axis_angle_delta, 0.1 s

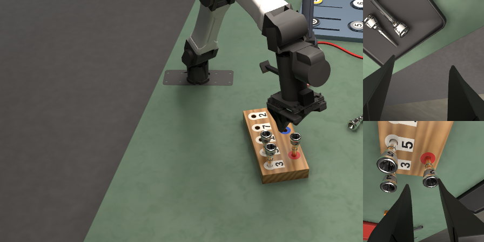R 383 -63 121, 22 16 -96, -59 81 0, 38. L 341 315 106, 36 -15 -92, -39 88 -29, 75. Camera 1418 -136 1068, -73 -12 -67, -10 99 -7

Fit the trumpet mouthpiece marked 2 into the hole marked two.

right position: -0.6 0.6 0.0; rotation: -0.89 0.03 -0.46 0.6
left position: 0.0 0.0 0.0
